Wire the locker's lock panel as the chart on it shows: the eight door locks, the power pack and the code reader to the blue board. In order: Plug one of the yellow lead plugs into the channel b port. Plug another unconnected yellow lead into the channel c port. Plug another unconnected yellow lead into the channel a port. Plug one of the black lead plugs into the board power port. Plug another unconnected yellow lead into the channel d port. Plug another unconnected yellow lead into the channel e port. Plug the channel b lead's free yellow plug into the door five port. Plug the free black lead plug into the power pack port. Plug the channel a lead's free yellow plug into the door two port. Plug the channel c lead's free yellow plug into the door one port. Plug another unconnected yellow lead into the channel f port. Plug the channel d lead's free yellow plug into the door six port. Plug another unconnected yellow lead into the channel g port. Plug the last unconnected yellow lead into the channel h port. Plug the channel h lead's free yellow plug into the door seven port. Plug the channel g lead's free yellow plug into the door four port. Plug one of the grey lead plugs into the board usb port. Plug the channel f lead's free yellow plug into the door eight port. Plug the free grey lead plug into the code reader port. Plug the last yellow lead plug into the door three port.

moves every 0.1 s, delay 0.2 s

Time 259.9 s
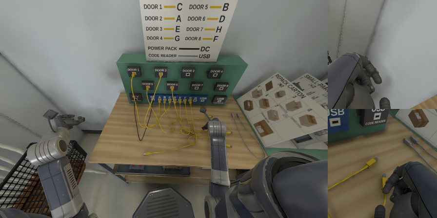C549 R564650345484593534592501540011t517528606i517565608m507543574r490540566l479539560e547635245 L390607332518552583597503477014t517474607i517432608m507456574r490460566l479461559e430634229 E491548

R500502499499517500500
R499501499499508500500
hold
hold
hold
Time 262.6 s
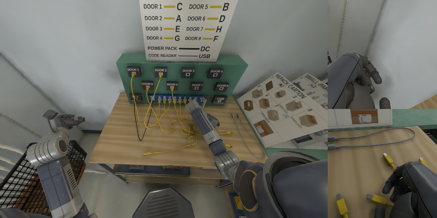C549 R575655353528588539579502439011t517528606i517565608m507543574r490540566l479539560e563626279 L390606331518553583597503477014t517474607i517432608m507456574r490460566l479461559e430634229 E491548

R503515497
R501511498
R500506499t500504500i500496500
R500503499t500505500
Ri500495500
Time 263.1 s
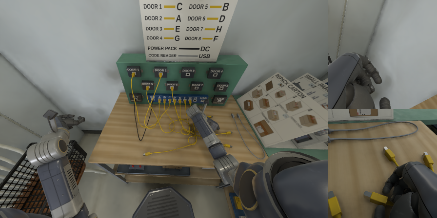C549 R576662353528588538579502439008t517530606i518563608m507543574r490540566l479539560e562627277 L390607331518553583597503477014t517474607i517432608m507456574r490460566l479461559e430634229 E491548

R500500499i500495500
Ri500495500
Rt500502500i500495500
Rt501502498i501497498l500500499
Rt501511494i502490493m500500497r500500497l500500498
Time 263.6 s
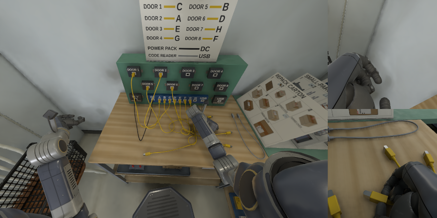C549 R576662352528588538579502439002t517533607i518558609m507543574r490540566l479539560e562627277 L390606331518552583597503477014t517474607i517432608m507456574r490460566l479461559e430634229 E491548

Rt503518488i504483487l501500497
Rt502519488i504482487m500500497r500500497
Rt503521487i505480486m500500497r500500497l501501497
R500495499m500500497r500500497
R500490500t502521487m500500497r500500497l500500498
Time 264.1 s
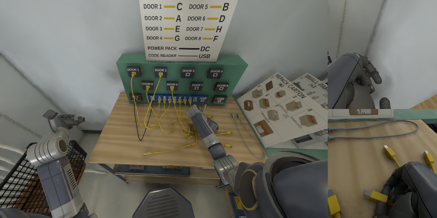C549 R576662352528588538579502439001t518534606i519558608m507543570r490540562l479539556e562627277 L390607331518553583597503477014t517474607i517432608m507456574r490460566l479461559e430634229 E491548

R500484501501499502500i505479486m500500497r500500497l500500498
R498480502502498505500
R495478504504496511500m500500497r500501497l500501498e507498501
R492479507506494518500
R490484511508492524500
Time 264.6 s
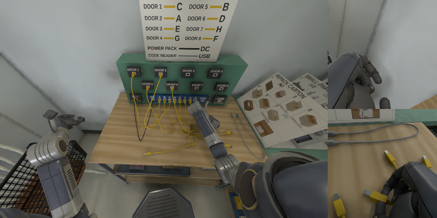C549 R574652355514589543581515443001t518534607i518558608m507544565r490541558l479541553e564626277 L390606331518553583597503477014t517474607i517432608m507456574r490460566l479461559e430634229 E491548

R488489514510491528500i505480485m500501498r499501499l500501499
R486491516511490531500
R485491516511490532500
R485491516511490531500r500502499l500500499
R485492516511489531500e505499498
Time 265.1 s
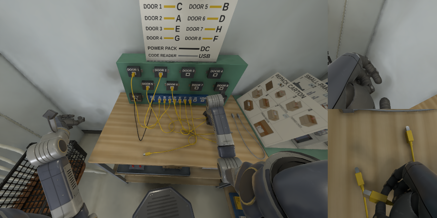C549 R564646364459571557566566464002t518534607i518558608m507544563r490542556l478542552e565627276 L390606331518552583597503477014t517474607i517432608m507456574r490460566l479461559e430634229 E491548

R485493516511489532500
R485494517511490531500
R486496519511491529500
R487498520510491526500
R489500518507493521500
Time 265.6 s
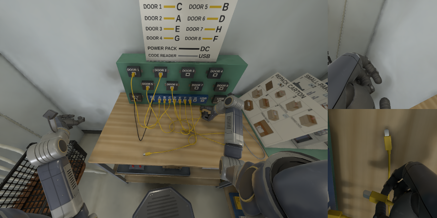C549 R556641373422528556527596488002t518534607i518558608m507544563r490543556l478542551e566626277 L389606331518552583597503477014t517474607i517432608m507456574r490460566l479461559e430634229 E491548

R492503516504496514500
R496505513502498507500
R498504509501499503500
hold
hold
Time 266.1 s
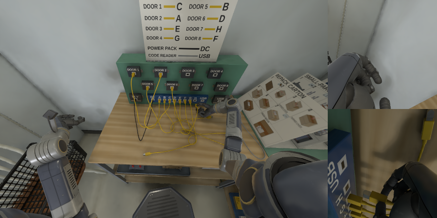C549 R552641382414504551504600498002t518534607i518558608m507544563r490543556l478542551e567622283 L390606331518553583597503477014t517474607i517432608m507456574r490460566l479461559e430634229 E491548

hold
hold
R499501503501500500500
R499501507502500500500
R499500511503499500500
R499500513
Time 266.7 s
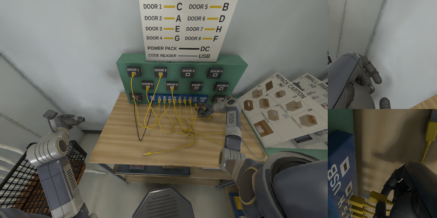C549 R552642383414504551504600499002t518534607i518558608m507544563r490543556l478542551e567622284 L390606331518552583597503477014t517474607i517432608m507456574r490460566l479461559e430634229 E491548

R500499513
R500499511
R500499507
R501499505
Rt502521487i505479484m500501500
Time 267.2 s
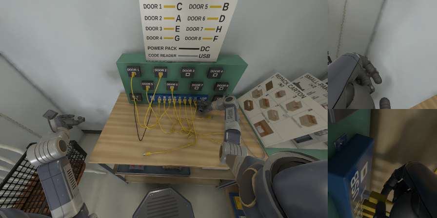C549 R551642390414503550504600501002t518534606i518558609m507544563r490543556l478542551e568618289 L389606331518552583597503477014t517474607i517432608m507456574r490460566l479461559e430634229 E491548

R500498502501501499500
hold
hold
hold
R501497501
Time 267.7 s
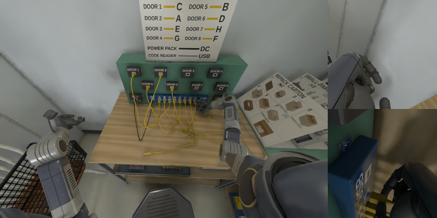C549 R552642391414503551504600501002t517534606i518558609m507545563r490543556l478542551e568618290 L389606332518552583597503477014t517474607i517432608m507456574r490460566l479461559e430634229 E491548

R501496503
R501496505
R501496507
R501496508
R501496509
R501496510
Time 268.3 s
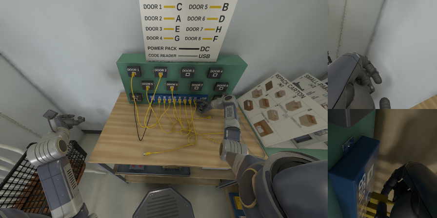C549 R552642392414503551504600500002t515535606i518558609m507545563r490543556l478542551e568616292 L389606332518552583597503477014t517474607i517432608m507456574r490460566l479461559e430634230 E491548

R501495509
R501495508
R501496507
hold
R500496503t507520488
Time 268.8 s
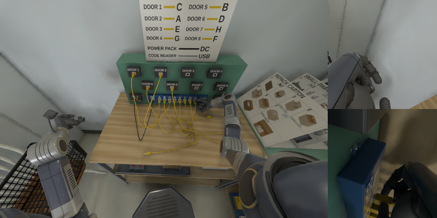C549 R552642394414504551504600500002t513535606i518558609m507545563r490543556l478542551e569615294 L389606332518552583597503477014t517474607i517432608m507456574r490460566l479461559e429634230 E491548

R500497500
R500497500
hold
hold
hold
